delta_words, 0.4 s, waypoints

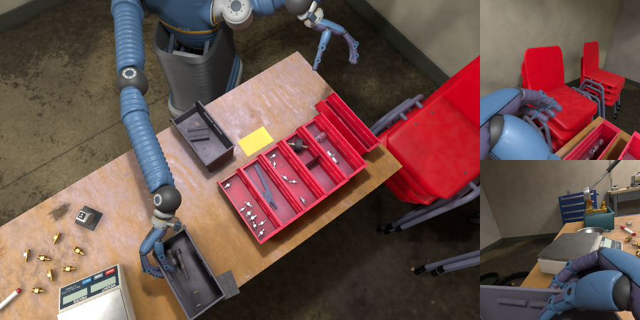R -244 1034 -7, 34 57 -75, -89 -8 -46, 16, tips 15 24 144, 23 55 142, 6 56 142, -10 55 137. L 317 858 653, 16 67 -73, -98 2 -21, 116, tips 15 27 139, 23 -111 142, 6 -111 142, -11 -112 137. Camera 1138, 0 94 34, 100 0 0

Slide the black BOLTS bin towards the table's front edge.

R left 1 down 5 tipaway 0 close 6t499499500i500492500m500493500r500492500 L down 2 tipaway 0
